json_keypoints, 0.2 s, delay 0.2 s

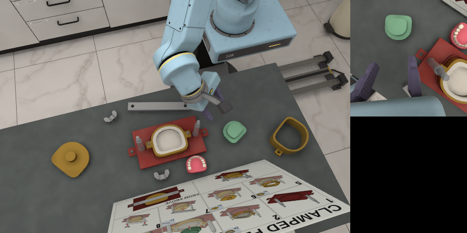R 450 -240 79, 37 38 -84, 71 -71 -1, 55. Camera 688 -409 708, -38 12 -92, 27 96 1
{"arm": {"points": [405.2, -285.8, 180.0, 423.4, -213.2, 79.0, 476.4, -266.2, 78.3]}}

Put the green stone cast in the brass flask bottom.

{"arm": {"points": [420.2, -244.2, 152.5, 472.1, -169.5, 65.7, 510.1, -234.1, 65.3]}}
